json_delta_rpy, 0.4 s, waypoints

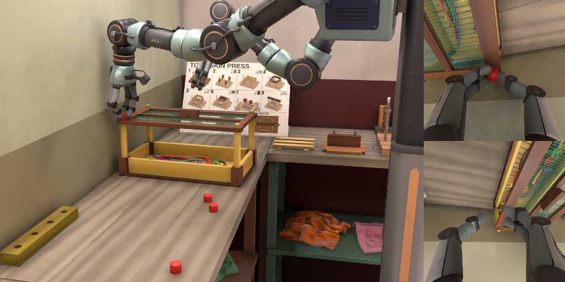R 545 -188 1044, 30 16 -94, -36 93 4, 32, tips 0 -25 146, 12 24 147, -12 24 147. L 675 67 985, 14 -10 -98, 13 99 -8, 10, tips 0 13 143, 12 -13 146, -12 -14 146. Base. Camera -70 1298 1278, 35 -90 -26, -93 -36 0

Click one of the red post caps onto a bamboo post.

{"right": {"position": {"x": -59.8, "y": -11.5, "z": 6.7}, "rotation": {"roll": -0.3, "pitch": -5.1, "yaw": 18.1}, "grip": 0.26, "thumb": {"thumb_x": 0.0, "thumb_y": 0.0, "thumb_z": 0.1}, "index": {"index_x": 0.0, "index_y": 0.1, "index_z": -0.1}, "middle": {"middle_x": 0.0, "middle_y": 0.5, "middle_z": -0.1}}, "left": {"position": {"x": -1.9, "y": 0.3, "z": -3.4}, "grip": 0.17, "thumb": {"thumb_x": 0.0, "thumb_y": 7.3, "thumb_z": 0.6}, "index": {"index_x": 0.0, "index_y": -7.9, "index_z": 0.3}, "middle": {"middle_x": 0.0, "middle_y": -7.1, "middle_z": 0.0}}, "base": {"forward": -0.5, "left": -0.2, "turn_left": 0.0}}
